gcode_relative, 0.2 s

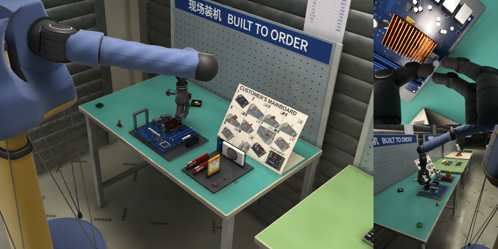R 693 -303 55, 0 1 -100, 90 43 0, 4, tips 0 -16 159, 15 18 161, -15 4 156. Base. Camera -777 -1670 1309, 62 56 -54, 67 -74 1

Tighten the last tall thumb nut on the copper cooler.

G91 G1 X1.9 Y0.5 Z0.4 A-0.3 B-0.2 C14.1 S14.8
M100 (thumb) 0.0 -3.1 -0.9
M100 (index) 0.0 -1.1 -0.9
M100 (middle) 0.0 9.8 2.9
